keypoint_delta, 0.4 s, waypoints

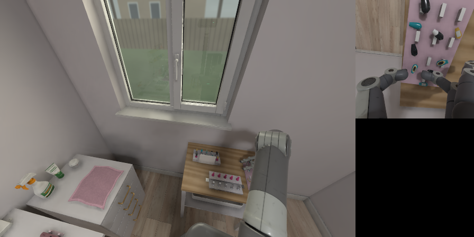R 621 856 482, -2 100 0, -99 -2 12, 28, tips 0 -27 158, 30 121 160, 0 24 160, -30 123 159. Base. Camera 890, 0 62 79, 100 0 0

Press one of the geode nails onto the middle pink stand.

R499524500487500501514501498t500506500i500503497m500491500r500503498 B500500500
